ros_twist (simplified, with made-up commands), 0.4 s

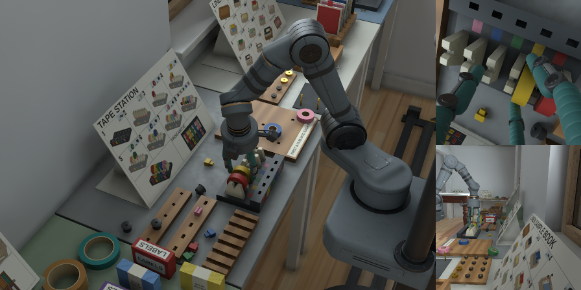R 449 -17 72, 1 -25 -97, -89 43 -13, 66. Base. Camera -16 1084 1232, 33 -67 -67, -90 -44 -1

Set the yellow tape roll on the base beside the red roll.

twist: {linear: {x: 0.002, y: -0.005, z: 0.001}, angular: {x: 0.00, y: 0.00, z: 0.00}}
gripper: {position: 0.081}
cmd_vel: {linear: {x: 0.000, y: 0.000}, angular: {z: 0.000}}
